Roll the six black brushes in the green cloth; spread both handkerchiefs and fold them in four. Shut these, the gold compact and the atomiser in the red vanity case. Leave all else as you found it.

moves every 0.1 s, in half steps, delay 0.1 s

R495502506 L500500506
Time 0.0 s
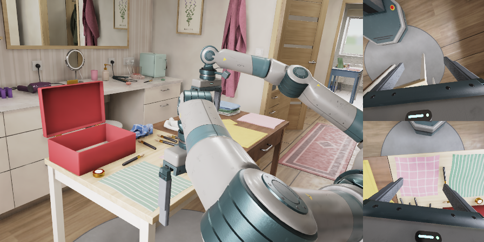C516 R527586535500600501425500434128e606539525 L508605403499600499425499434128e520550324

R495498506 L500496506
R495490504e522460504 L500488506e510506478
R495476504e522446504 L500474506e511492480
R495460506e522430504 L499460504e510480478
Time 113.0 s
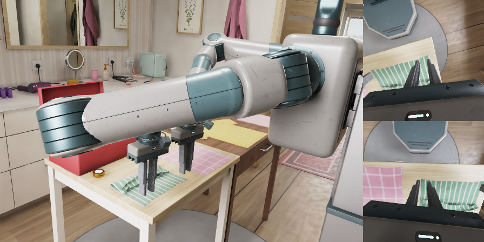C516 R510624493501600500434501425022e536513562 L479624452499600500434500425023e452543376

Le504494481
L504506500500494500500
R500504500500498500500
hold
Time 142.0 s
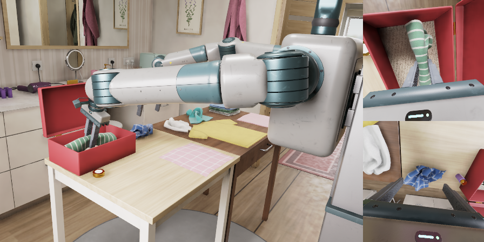C516 R462602609480597514440500420128e556516584 L408620531476596517424471558028e455539444

L497518509504500502500e499502498
L494524513
L491526515505500504500
L489526516
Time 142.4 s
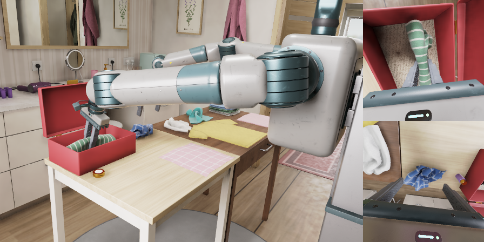C516 R462602609480597514440500420128e556516584 L407623532475595518424469557028e456540445

L486522516
L484514515502500503500
L485510514
L485510514
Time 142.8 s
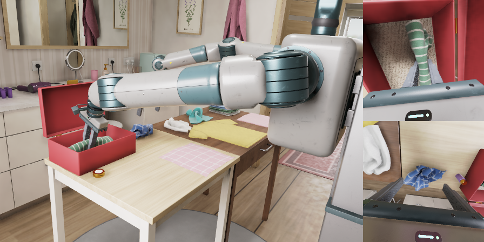C516 R462602609480597514440500420128e556516584 L404626535474595520424467557028e457543448

L484508512
L483508514501500502500
L484508515
L483508514
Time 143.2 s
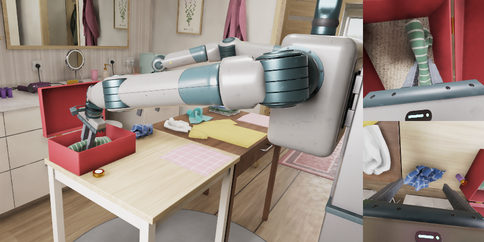C516 R462602609480597514440500420128e556516584 L402627537474594520425467557028e460544452

L487506513
L489504509499500503500
L494502506
hold
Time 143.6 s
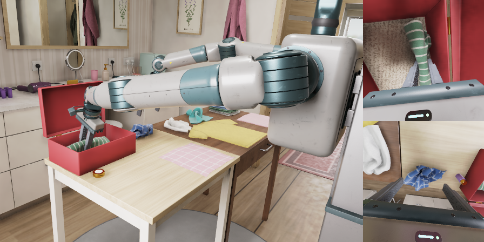C516 R462602609480597514440500420128e556516584 L399629539473594520425466557028e463545457

L499500503501500502500
hold
hold
hold
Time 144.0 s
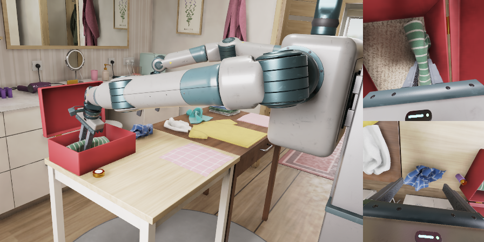C516 R462602609480597514440500420128e556516584 L399629539473594521425466557028e463545458

hold
L502504499
L502506499
L502508499
L501506502
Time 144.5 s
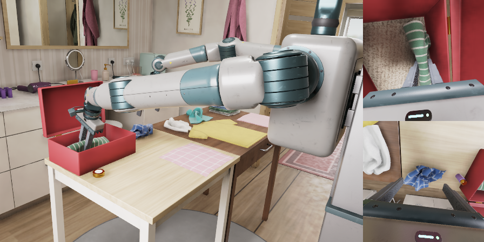C516 R462602609480597514440500420128e556516584 L399629539472594521425466557028e463546457

L501508502
hold
hold
hold
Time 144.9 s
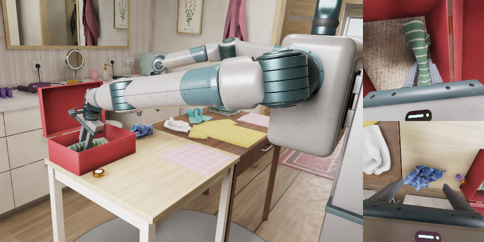C516 R462602609480597514440500420128e556516584 L399630539472594521425465557028e464546458

L503504501500500500503
hold
L503502501500500500503
L503500501
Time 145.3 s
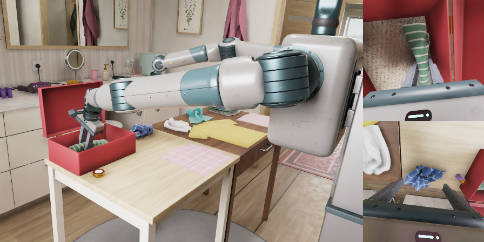C516 R462602609480597514440500420128e556516584 L399630539472594521425465557034e464546458

L503500501500500500504
L503500501
L504500500500500500504
hold
